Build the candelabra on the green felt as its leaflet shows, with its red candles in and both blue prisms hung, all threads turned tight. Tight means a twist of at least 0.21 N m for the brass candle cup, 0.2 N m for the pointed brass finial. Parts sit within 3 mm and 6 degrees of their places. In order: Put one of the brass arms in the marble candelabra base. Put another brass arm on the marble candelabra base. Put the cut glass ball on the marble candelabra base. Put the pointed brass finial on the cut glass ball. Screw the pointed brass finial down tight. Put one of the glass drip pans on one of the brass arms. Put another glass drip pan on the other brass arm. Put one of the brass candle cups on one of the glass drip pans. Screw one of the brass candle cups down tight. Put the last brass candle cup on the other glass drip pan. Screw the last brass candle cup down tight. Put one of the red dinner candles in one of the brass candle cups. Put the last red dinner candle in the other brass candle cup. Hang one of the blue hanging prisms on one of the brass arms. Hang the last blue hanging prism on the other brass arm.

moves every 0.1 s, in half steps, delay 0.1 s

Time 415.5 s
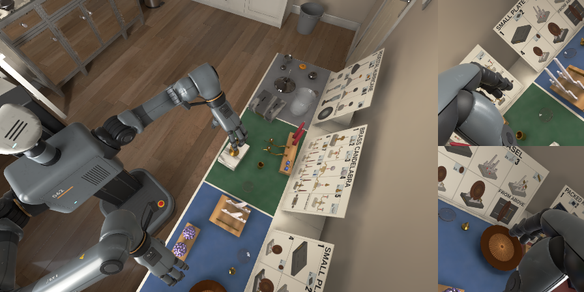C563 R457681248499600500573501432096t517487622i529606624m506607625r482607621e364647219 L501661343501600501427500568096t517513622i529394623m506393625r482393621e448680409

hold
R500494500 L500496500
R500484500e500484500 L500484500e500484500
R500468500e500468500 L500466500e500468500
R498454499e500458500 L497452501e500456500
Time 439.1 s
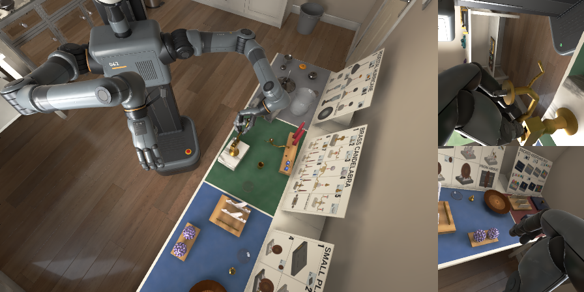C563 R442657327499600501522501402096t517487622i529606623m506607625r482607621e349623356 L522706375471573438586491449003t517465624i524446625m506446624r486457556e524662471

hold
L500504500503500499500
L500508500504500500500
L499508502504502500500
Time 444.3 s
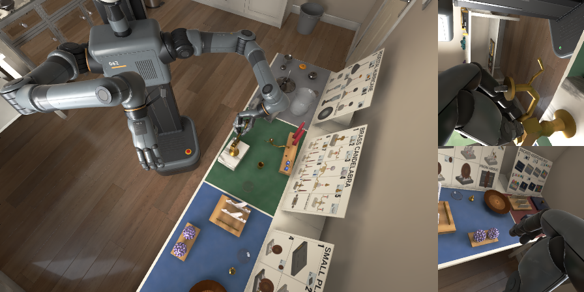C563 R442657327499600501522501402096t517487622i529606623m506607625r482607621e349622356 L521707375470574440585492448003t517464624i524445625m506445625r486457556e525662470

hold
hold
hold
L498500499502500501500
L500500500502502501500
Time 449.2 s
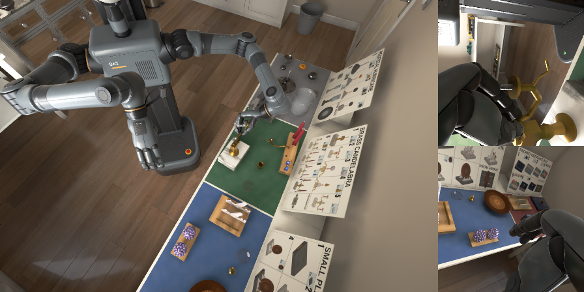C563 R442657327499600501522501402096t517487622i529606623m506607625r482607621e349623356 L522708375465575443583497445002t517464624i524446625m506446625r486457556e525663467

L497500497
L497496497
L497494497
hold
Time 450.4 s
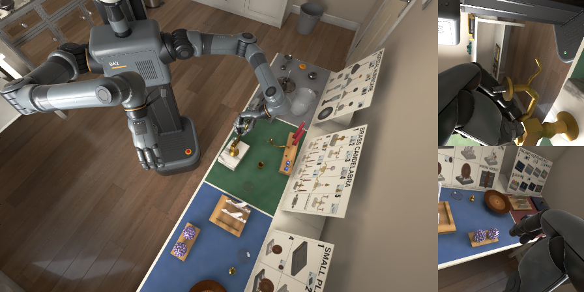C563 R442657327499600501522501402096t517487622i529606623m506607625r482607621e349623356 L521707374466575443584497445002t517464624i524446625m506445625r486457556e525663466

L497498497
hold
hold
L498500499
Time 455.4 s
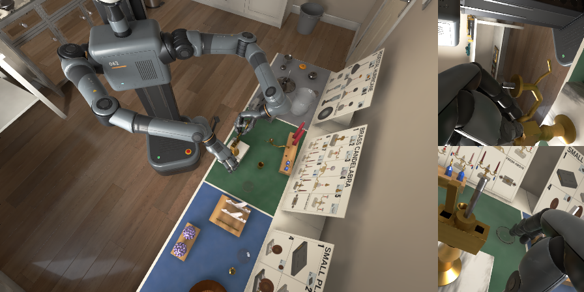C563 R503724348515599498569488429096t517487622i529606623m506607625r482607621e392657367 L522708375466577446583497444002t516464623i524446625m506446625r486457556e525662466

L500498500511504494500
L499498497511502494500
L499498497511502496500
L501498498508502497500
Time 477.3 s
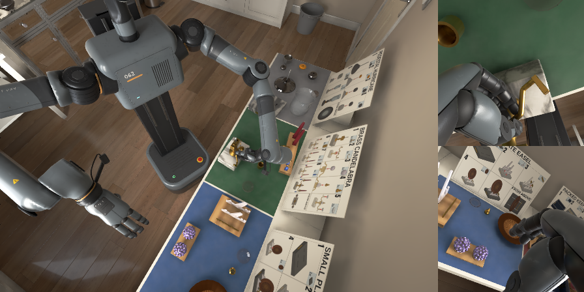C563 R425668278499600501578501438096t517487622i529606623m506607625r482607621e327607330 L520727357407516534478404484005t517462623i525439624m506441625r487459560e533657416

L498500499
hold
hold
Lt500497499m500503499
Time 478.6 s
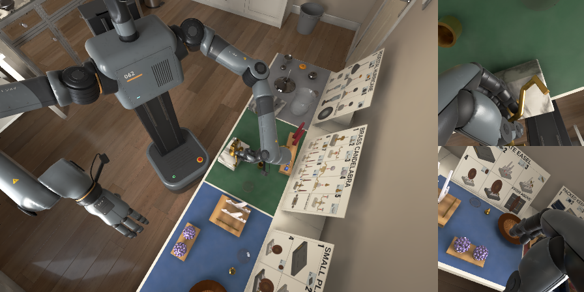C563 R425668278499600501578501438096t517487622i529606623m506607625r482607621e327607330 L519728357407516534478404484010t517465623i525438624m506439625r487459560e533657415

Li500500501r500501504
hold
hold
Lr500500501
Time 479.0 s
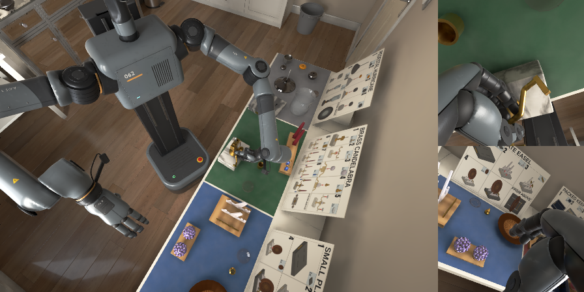C563 R425668278499600501578501438096t517487622i529606623m506607625r482607621e327607330 L519728357406516531478404484013t517467623i525438625m506438625r487460565e533657417

Lt500498500i500503500m500503500r500500502
Lt500496500i499506500m500505500
Lt500496500m500505500
L497498501t500496500i499506499m500506499
Lt500501500i500501499m500506499
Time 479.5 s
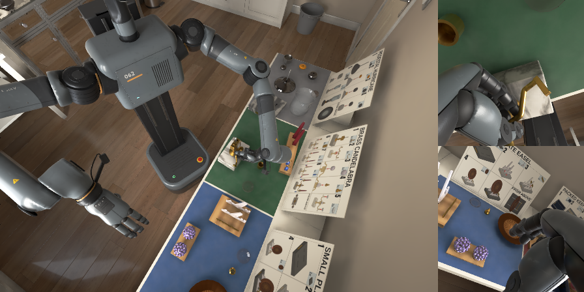C563 R425668278499600501578501438096t517487622i529606623m506607625r482607621e327607330 L519728357406516531478404484007t517465624i524442625m506440625r487460567e533657417

Lm500506499
Lm500507500
Lt500498500i500501500m500502499
Lt501494498i500503499m500504497r500499498
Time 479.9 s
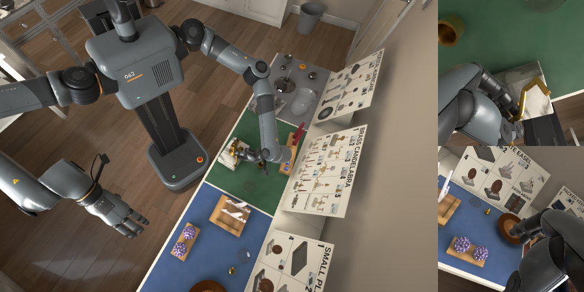C563 R425668278499600501578501438096t517487622i529606623m506607625r482607621e327607330 L519728357406517531478404484007t517466624i524443625m506443626r487460567e533657417

Lr500500497
Lt501495499i500504499
Lr500500497
Lm500504499r500500497
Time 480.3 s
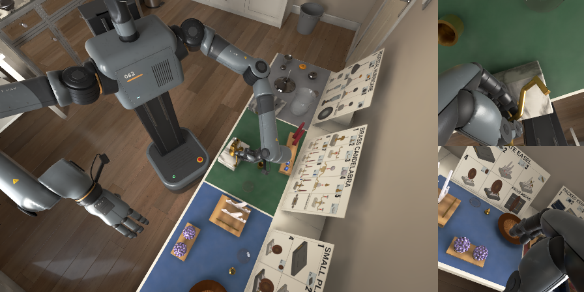C563 R425668278499600501578501438096t517487622i529606623m506607625r482607621e327607330 L519728357406517531478404484004t517463623i524443624m506443625r487460564e533657417

Lt500496499r500500497
hold
L499498502500500500500r500499498
hold
hold
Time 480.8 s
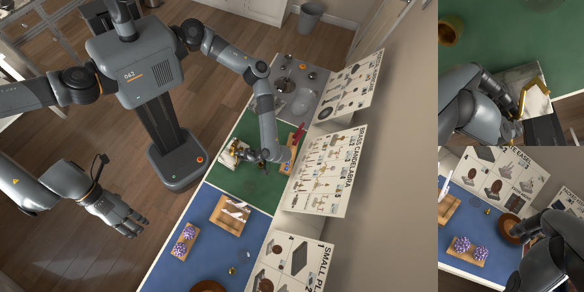C563 R425668278499600501578501438096t517487622i529606623m506607625r482607621e327607330 L519728357406517531478404484004t517463623i524443625m506443625r487460561e533657417

hold
L499500502
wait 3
Lm500503499
Lt500498499i500502499m500501499
Lt500501500i500499500m500499500
L497498503
Lt500502500i500498500m500498500
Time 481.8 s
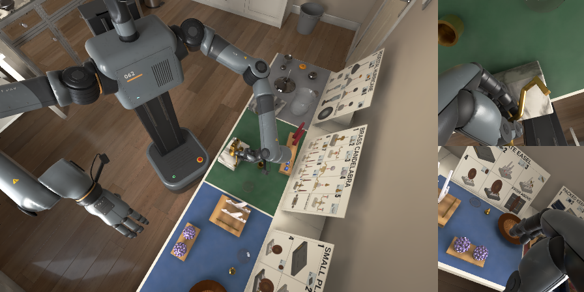C563 R425668278499600501578501438096t517487622i529606623m506607625r482607621e327607330 L519728357406517531478404484005t516464623i524443625m506443625r487459560e533657417

Lt500503500i500498500m500497500
Lt500503500i500497500m500496500
L499500502m500496501
Lm500496501
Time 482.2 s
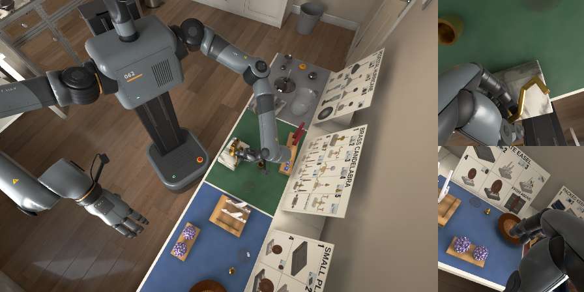C563 R425668278499600501578501438096t517487622i529606623m506607625r482607621e327607330 L519728357406517531478404484010t516467623i525440625m506441624r487459560e533657417

L502500501m500497501
hold
L503498499i500499500r500500501
Lm500501500r500501504
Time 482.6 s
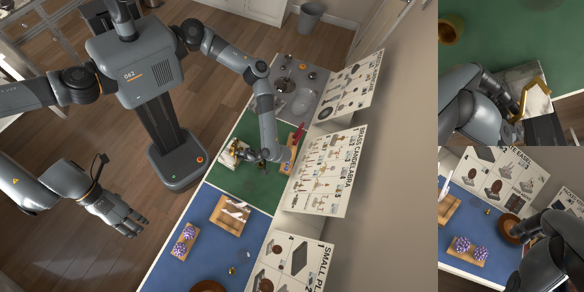C563 R425668278499600501578501438096t517487622i529606623m506607625r482607621e327607330 L519728357406517531478404484013t516467623i525439625m506437625r487459560e533657417

Lr500501505
Lr500501505
Li500501500m500502499r500500504
Lt500496500i499505500m500506499r500500502
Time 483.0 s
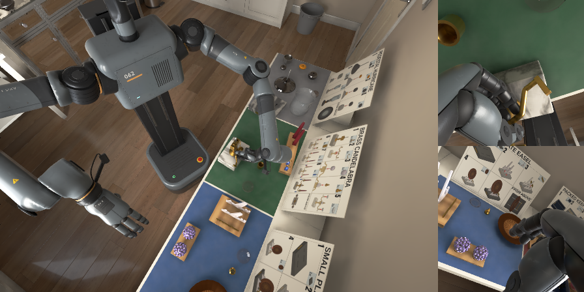C563 R425668278499600501578501438096t517487622i529606623m506607625r482607621e327607330 L519728357406517531478404484013t516468623i525438625m506438625r487460565e533657417

hold
Lt500496500i499506500m500505500
Lm500498500
Lt501497499i500503499m500501499r500500499
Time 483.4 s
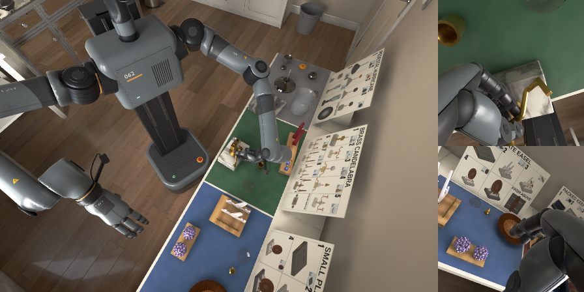C563 R425668278499600501578501438096t517487622i529606623m506607625r482607621e327607330 L519728357406517531478404484006t516465624i524443625m506443625r487460567e533657417

Lt501495498m500502498r500500497
Lt501494498i500504498m500504499
Lr500500497
Lr500500497
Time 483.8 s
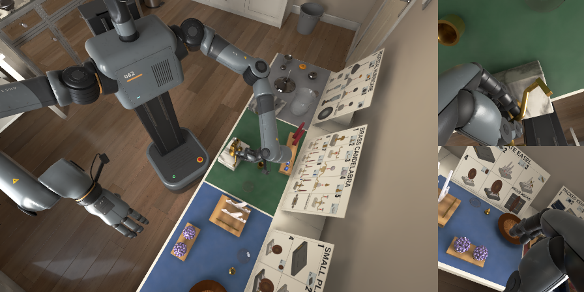C563 R425668278499600501578501438096t517487622i529606623m506607625r482607621e327607330 L519728357406517531478404484004t517464623i524443625m506443624r487460564e533657417

hold
Lr500499498
Lt501490497i500506498m500504498
Lt502484495i499509497m500507497r500499498
Lt502483495m500508497r500499498
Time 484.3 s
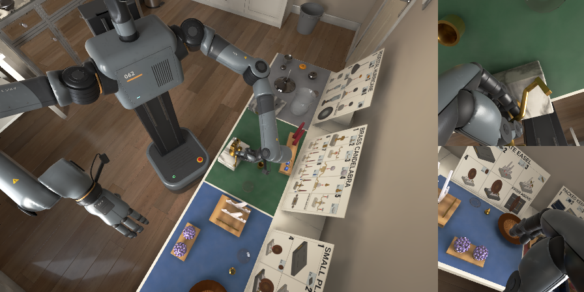C563 R425668278499600501578501438096t517487622i529606623m506607625r482607621e327607330 L519728357406517531478404484004t516464623i524443625m506444624r487459561e533657417

Li499509497r500499497
Lt502484494
Li499510496m500508496r500499498
hold
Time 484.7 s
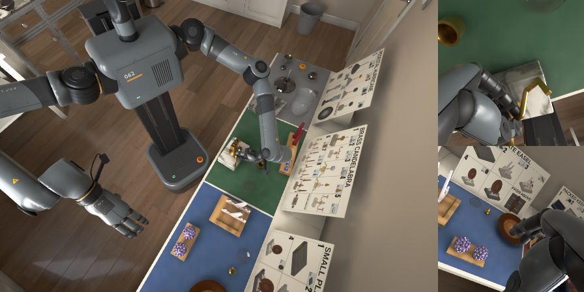C563 R425668278499600501578501438096t517487622i529606623m506607625r482607621e327607330 L519728357406517531478404484003t516463623i524444625m506444625r487458558e533657417

hold
L503498499
L505494498
L508492497
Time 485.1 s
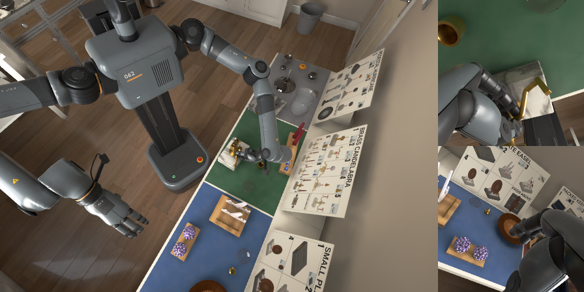C563 R425668278499600501578501438096t517487622i529606623m506607625r482607621e327607330 L520727357406517531478404484003t516463623i524444625m506444624r486457557e533657416

L510492498
L512490497
L518486494
L521484492
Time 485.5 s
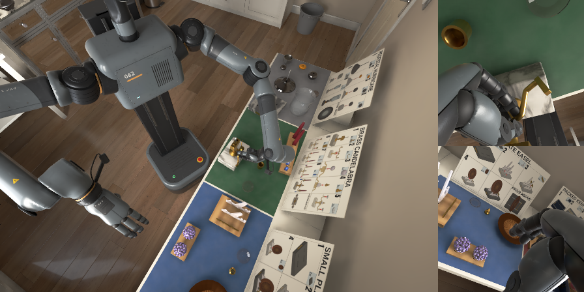C563 R425668278499600501578501438096t517487622i529606623m506607625r482607621e327607330 L522725356406517531478404484003t516463623i524444625m506444624r486457557e533656416

L523482492
L521478492
L521474492
L518474493
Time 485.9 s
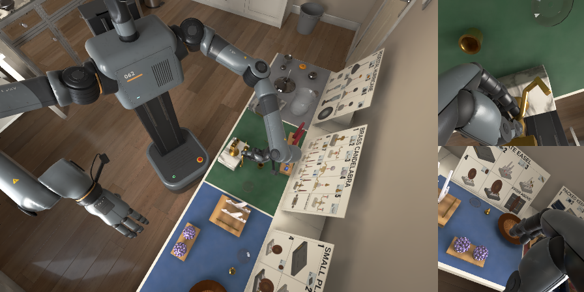C563 R425668278499600501578501438096t517487622i529606623m506607625r482607621e327607330 L527721355406517531478404484003t516463623i524444625m506444624r486457557e533655413

L515478496
L512484497
L508488497
hold
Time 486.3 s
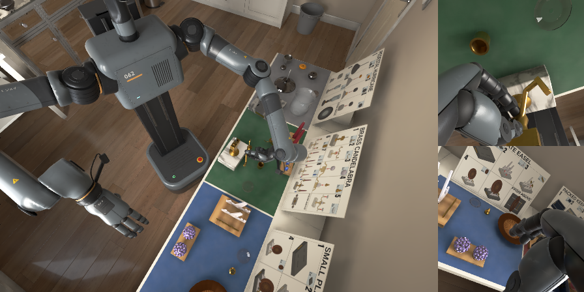C563 R425668278499600501578501438096t517487622i529606623m506607625r482607621e327607330 L530717353406517531478404484003t516463623i524444625m506444624r486457557e533653411

L502498501
hold
hold
L500498500498500495500
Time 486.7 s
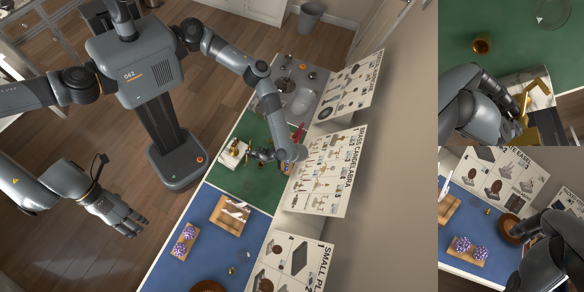C563 R425668278499600501578501438096t517487622i529606623m506607625r482607621e327607330 L531716353406517531478404484003t516463623i524444625m506444624r486457557e533652411

L501496503496500489500
L504492506494502484500
L506490507490504478500
L506488507488504473500
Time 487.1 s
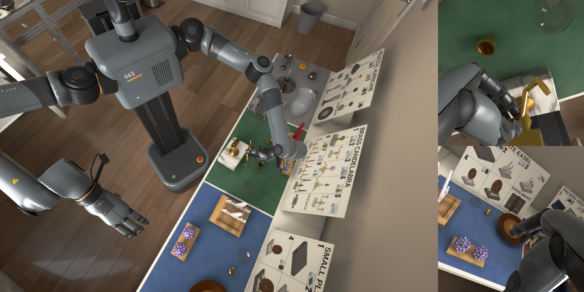C563 R425668278499600501578501438096t517487622i529606623m506607625r482607621e327607330 L531716354409526531469406488003t516463623i524444625m506444624r486457557e535651415

L507488509487504468500
L506486511486504468500
L504486511484504467500e516466548
L505486509484504467500
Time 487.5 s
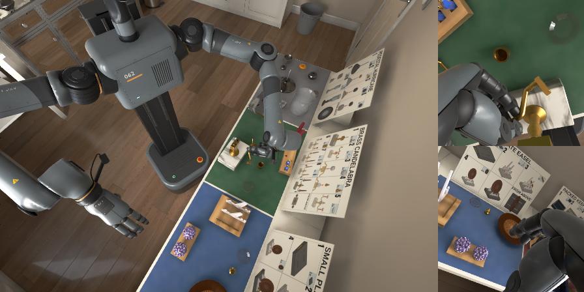C563 R425668278499600501578501438096t517487622i529606623m506607625r482607621e327607330 L533714356419550531447415499003t516463623i524444625m506444624r486457557e539645425

L507486509484506467500
L506488511485506465500
L504488511485504465500
L504488511484504467500
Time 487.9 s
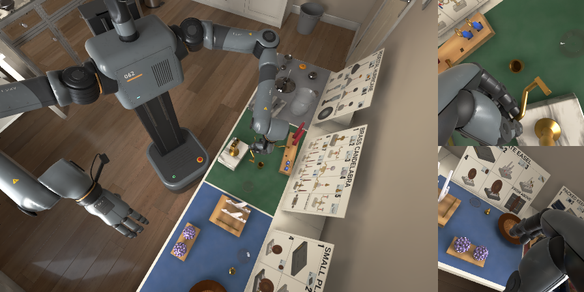C563 R425668278499600501578501438096t517487622i529606623m506607625r482607621e327607330 L535712358437573527427433510003t516463623i524444625m506444624r486457557e541639435

L504488511484504467500
L506488511486504466500
L506490511486504466500
L503490512484506467500
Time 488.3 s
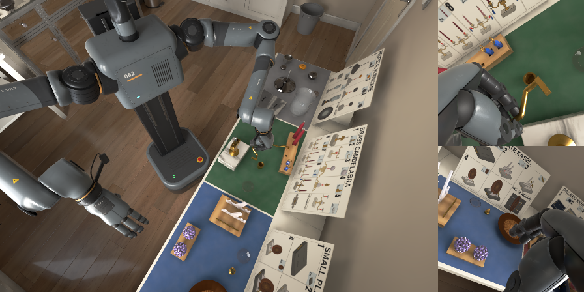C563 R425668279499600501578501438096t517487622i529606623m506607625r482607621e327607330 L537710360459589520413455519003t516463623i524444625m506444624r486457557e541635443

L503490512484506467500
L503490512485504465500
L503490512485504465500
L502490510484506467500
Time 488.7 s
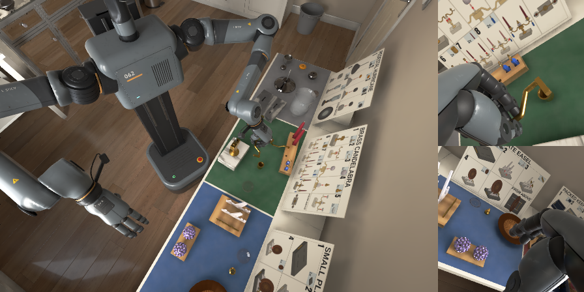C563 R425668279499600501578501438096t517487622i529606623m506607625r482607621e327607330 L538708362484598510405482527003t516463623i524444625m506444624r486457557e541633450

L502492512484506467500
L501492513485504465500
L498494514485504465500
L493496517484506467500e496512509
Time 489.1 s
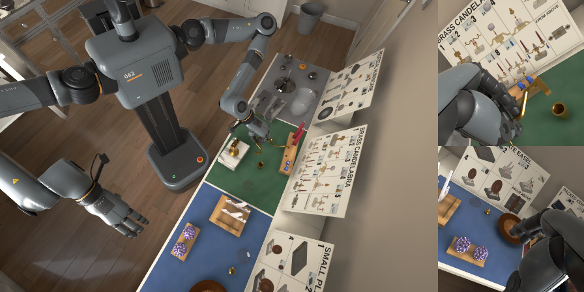C563 R425668278499600501578501438096t517487622i529606623m506607625r482607621e327607330 L540706365510599499406510531003t516463623i524444625m506444624r486457557e540635454

L489498519484506467500e496514509
L487498520485504465500
L485498520485504465500
L485498520484506467500i499509497m500508496
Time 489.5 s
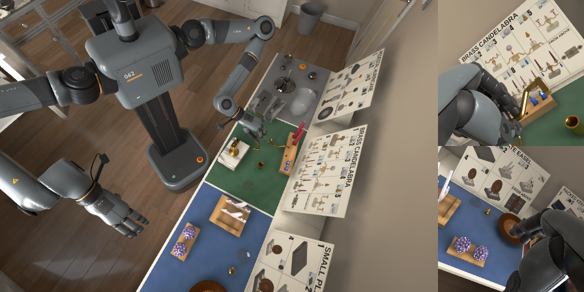C563 R425668278499600501578501438096t517487622i529606623m506607625r482607621e327607330 L538706368535593487413537533003t516463623i524444625m506444624r486457557e539638457

L487500520484506467500
L487502520485504465500
L487502520485504465500
L487502520484504467500
